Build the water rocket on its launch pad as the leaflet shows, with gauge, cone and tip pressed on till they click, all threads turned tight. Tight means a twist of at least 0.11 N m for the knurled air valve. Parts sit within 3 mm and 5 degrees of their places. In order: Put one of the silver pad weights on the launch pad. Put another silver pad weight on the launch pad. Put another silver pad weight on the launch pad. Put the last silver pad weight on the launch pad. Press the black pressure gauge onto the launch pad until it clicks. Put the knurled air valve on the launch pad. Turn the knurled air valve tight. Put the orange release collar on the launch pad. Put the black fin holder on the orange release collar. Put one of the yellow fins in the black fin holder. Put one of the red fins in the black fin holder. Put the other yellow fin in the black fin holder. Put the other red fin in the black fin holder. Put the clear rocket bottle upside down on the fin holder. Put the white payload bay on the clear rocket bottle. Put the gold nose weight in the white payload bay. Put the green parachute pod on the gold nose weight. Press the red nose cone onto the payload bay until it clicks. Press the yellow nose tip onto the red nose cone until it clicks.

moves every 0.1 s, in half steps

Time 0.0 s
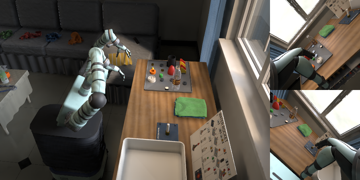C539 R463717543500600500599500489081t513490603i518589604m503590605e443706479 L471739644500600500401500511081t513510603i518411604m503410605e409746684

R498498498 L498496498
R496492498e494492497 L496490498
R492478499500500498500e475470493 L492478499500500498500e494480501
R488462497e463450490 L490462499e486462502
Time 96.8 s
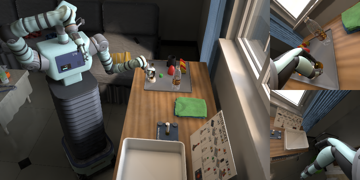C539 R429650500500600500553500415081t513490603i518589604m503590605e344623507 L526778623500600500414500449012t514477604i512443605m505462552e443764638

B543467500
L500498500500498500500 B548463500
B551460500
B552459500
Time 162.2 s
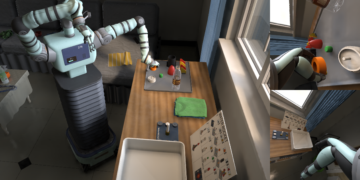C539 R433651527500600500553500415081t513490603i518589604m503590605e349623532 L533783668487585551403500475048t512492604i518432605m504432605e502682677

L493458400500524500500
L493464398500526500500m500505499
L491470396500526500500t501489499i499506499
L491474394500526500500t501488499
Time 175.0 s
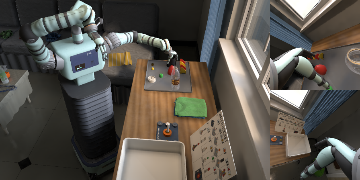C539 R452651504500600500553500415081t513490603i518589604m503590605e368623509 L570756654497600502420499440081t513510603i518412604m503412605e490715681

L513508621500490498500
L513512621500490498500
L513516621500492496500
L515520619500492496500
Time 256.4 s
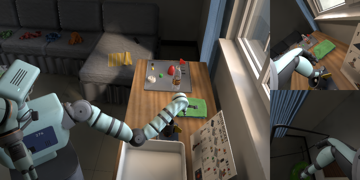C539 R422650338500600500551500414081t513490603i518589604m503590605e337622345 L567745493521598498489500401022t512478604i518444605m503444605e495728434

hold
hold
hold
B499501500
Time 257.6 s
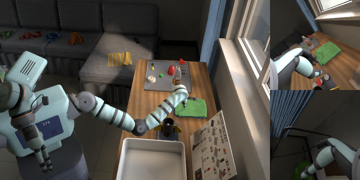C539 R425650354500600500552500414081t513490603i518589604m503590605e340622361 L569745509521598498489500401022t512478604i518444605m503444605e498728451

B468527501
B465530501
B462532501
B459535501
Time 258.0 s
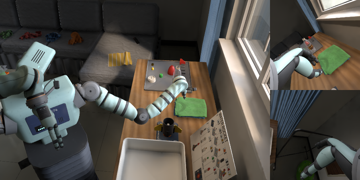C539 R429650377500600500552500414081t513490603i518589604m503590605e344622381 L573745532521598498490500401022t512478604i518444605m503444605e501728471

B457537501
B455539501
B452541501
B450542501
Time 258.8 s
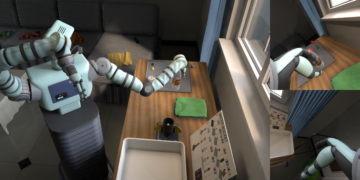C539 R439650435500600500552500415081t513490603i518589604m503590605e353622437 L582745591521598498490500400022t512478604i518444605m503444605e510728528

B445548501
B445548501
B444548501
B444547501
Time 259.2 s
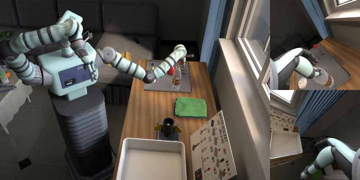C539 R445650467500600500553500415081t513490603i518589604m503590605e359622469 L587745624521598498491500400022t512478604i518444605m503444605e515728560

L496496500 B445547501
B446546501
B446546501
B448545502
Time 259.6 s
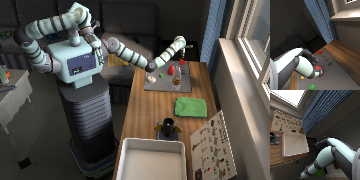C539 R449650499500600500553500415081t513490603i518589604m503590605e364622501 L591745656521598498491500400022t512478604i518444605m503444605e520728592

B449543502
B450542501
B453541500
B455539501
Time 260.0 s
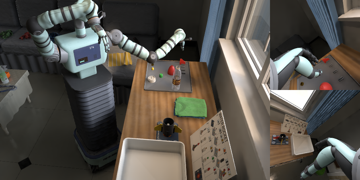C539 R454650528500600500553500415081t513490603i518589604m503590605e368622529 L595745685521598498491500400022t512478604i518444605m503444605e524728621

B457536501
B460534501
B463532501
B465530501
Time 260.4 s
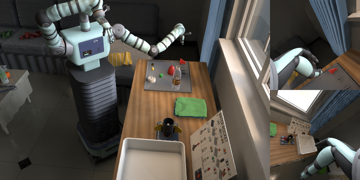C539 R458650550500600500553500415081t513490603i518589604m503590605e372622552 L598745708521598498492500400022t512478604i518444605m503444605e528728645

B468527500
B472525500
B475522501
B478518501
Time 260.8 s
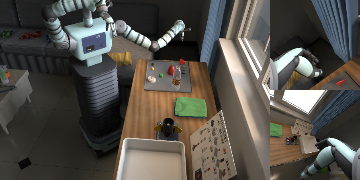C539 R460650567500600500554500416081t513490603i518589604m503590605e375622569 L601745725521598498492500400022t512478604i518444605m503444605e530728663

B482515500
B486512500
B490509500
B494506500
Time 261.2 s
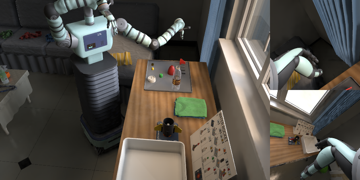C539 R461650574500600500554500416081t513490603i518589604m503590605e376622578 L602745732521598498492500400022t512478604i518444605m503444605e531728671

B497503500
hold
hold
hold
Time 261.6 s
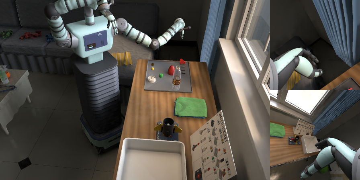C539 R461650574500600500554500416081t513490603i518589604m503590605e376622579 L602745732521598499492500400022t512478604i518444605m503444605e532728672

hold
hold
hold
hold
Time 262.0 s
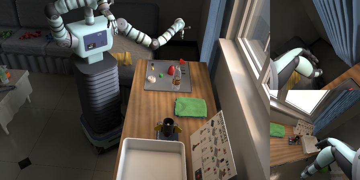C539 R461650575500600500554500416081t513490603i518589604m503590605e376622579 L602745733521598498492500400022t512478604i518444605m503444605e532728672

hold
hold
L501506482500500492500
L506522466499502484500
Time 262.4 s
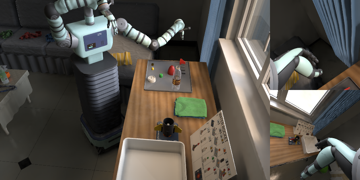C539 R461650574500600500554500416081t513490603i518589604m503590605e376622579 L603747730525597498491500400022t512478604i518444605m503444605e531729671

L510546455499502480500
L511570453497502480500
L510584459497502484500
L506592470499502488500
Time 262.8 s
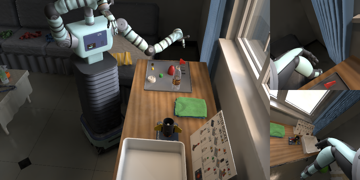C539 R461650574500600500554500416081t513490603i518589604m503590605e376622579 L606763720537593496490500401022t512478604i518444605m503444605e523739667

L503594482500502492500
L499592488500500494500
L498584494
L498572498498500498500
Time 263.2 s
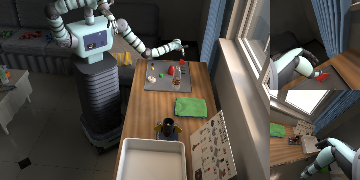C539 R461650574500600500554500416081t513490603i518589604m503590605e376622579 L607784718540592496490500401022t512478604i518444605m503444605e517747669

L496552500
L496530500500500498500
L498512500
hold
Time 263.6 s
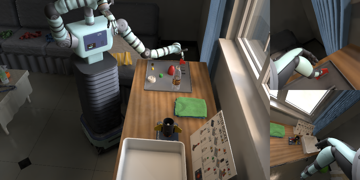C539 R461650574500600500554500416081t513490603i518589604m503590605e376622579 L607790718540591496490500401022t512478604i518444605m503444605e515749672

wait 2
L496496500
L498504500500502500500
L500516502500504500500
L500524504
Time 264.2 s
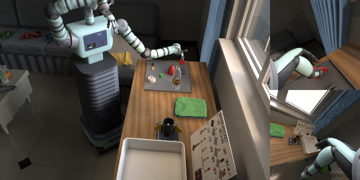C539 R461650574500600500554500416081t513490603i518589604m503590605e376622579 L607793718540591495488500401022t512478604i518444605m503444605e515749673

L498528502
L498524500
L498514500
L498504500
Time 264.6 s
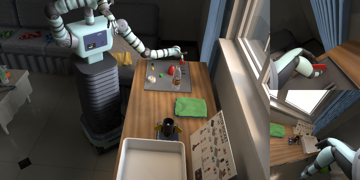C539 R461650574500600500554500416081t513490603i518589604m503590605e376622579 L607799718540591495488500401022t512478604i518444605m503444605e515750676

hold
L496496500
hold
hold
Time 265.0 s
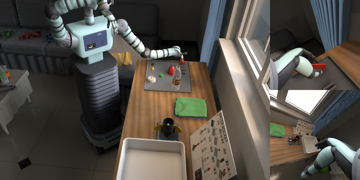C539 R461650574500600500554500416081t513490603i518589604m503590605e376622579 L607799718540591495488500401022t512478604i518444605m503444605e515750676

L498496502t501493501i501505500m500505501
hold
Lt501492500i500505500m500505500
Lt501492499i500505500m500507499
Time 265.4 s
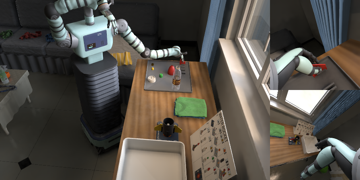C539 R461650574500600500554500416081t513490603i518589604m503590605e376622579 L607799718540591495488500401009t513471605i518449605m503449606e515750676

Li500505500
Li500505499
Li499505499
Lt500498500i499505499m501502500
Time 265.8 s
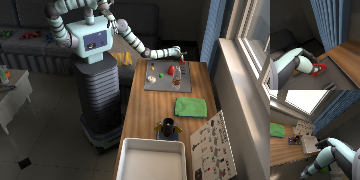C539 R461650574500600500554500416081t513490603i518589604m503590605e376622579 L607799718540591495488500401001t514467604i518454605m503453605e515750676

Lt499496499i499505499
Lt499494499i499506499
Lt499493498i499507498m500501499
Lt500491497i500508497
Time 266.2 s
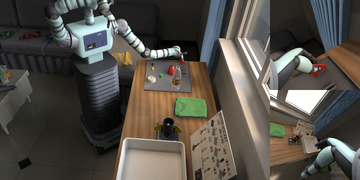C539 R461650574500600500554500416081t513490603i518589604m503590605e376622579 L607799718540591495488500401000t513467605i517456605m504454606e515750676

L498494500500502500500i501505498m499501498
L496476500500508500500t500492496i501503498
L492460498500516500500e484514495
L482466497500536500500e466528508
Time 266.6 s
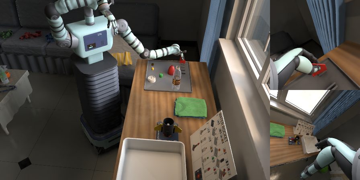C539 R462650574500600500554500416081t513490603i518589604m503590605e376622579 L606794718539592491478500402000t513466604i519455605m503453605e513751675

L476482495498556500500
L474490495498564498500
L472492496500566498500
L474494495500568500500
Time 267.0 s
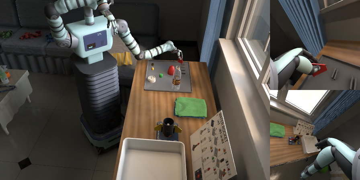C539 R461650574500600500554500416081t513490603i518589604m503590605e376622579 L600792716531592474435500424000t513466603i519455605m503453605e503759682

L474498493498568500500
L474496493498568500500
L474496493498568500500
L474498493498566500500
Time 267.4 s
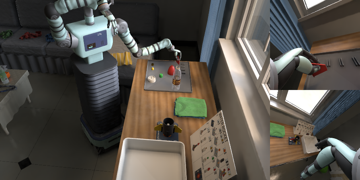C539 R461650574500600500554500416081t513490603i518589604m503590605e376622579 L595792714514592463406500465000t513466603i519455605m503453605e498761696

L476498493496566500500
L476500493496568500500
L476500493498566500500
L478502493498560500500
